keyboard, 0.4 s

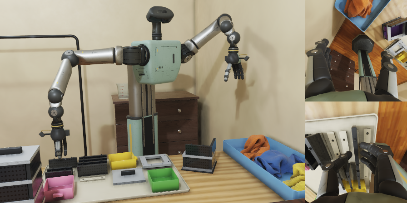R -505 516 1429, 1 100 0, -17 0 98, 20, tips 0 -19 145, 23 18 147, 0 18 147, -23 18 147. L 475 162 1694, 0 100 0, -72 0 -69, 126, tips 0 76 145, 23 -74 147, 0 -74 147, -23 -74 147. Base. Camera 607, -1 17 99, 100 3 0

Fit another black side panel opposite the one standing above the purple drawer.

R> f20 x8 thumb 0 5 -1 index 0 -5 0 middle 0 -5 0 ring 0 -5 0
